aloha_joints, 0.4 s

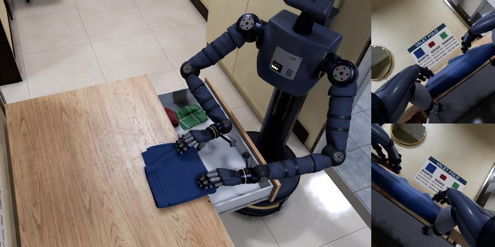R joints 49 29 -97 97 -39 -92 110, 588 -132 801, 76 -20 -62, 59 -16 79, 79, tips 15 2 125, 21 94 126, 4 98 125, -13 98 122, -28 99 105. L joints 33 27 -54 80 31 2 11, 649 30 805, 58 -47 -66, -51 42 -75, 81, tips 15 0 125, 21 -95 126, 4 -97 125, -13 -95 121, -27 -89 109. Torso joints 651. Base. Camera 1366 419 2046, -54 -40 -74, -64 76 6
[0.583, 0.471, -0.939, 1.390, 0.536, 0.038, 0.196, 0.84, 0.015, 0.000, 0.125, 0.021, -0.095, 0.126, 0.004, -0.097, 0.125, -0.013, -0.095, 0.121, -0.027, -0.089, 0.109, 0.862, 0.505, -1.691, 1.687, -0.676, -1.606, 1.917, 0.82, 0.015, 0.002, 0.125, 0.021, 0.094, 0.126, 0.004, 0.098, 0.125, -0.013, 0.098, 0.122, -0.028, 0.099, 0.105, 0.651, 0.000, 0.000, 0.000]

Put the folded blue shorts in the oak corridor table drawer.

[0.624, 0.433, -0.974, 1.287, 0.536, 0.148, 0.209, 0.70, 0.015, -0.007, 0.124, 0.021, -0.089, 0.126, 0.004, -0.089, 0.125, -0.013, -0.085, 0.121, -0.028, -0.086, 0.109, 0.863, 0.509, -1.688, 1.707, -0.677, -1.616, 1.905, 0.70, 0.015, 0.007, 0.125, 0.021, 0.090, 0.126, 0.004, 0.089, 0.125, -0.013, 0.091, 0.122, -0.028, 0.097, 0.106, 0.651, 0.000, 0.000, 0.000]
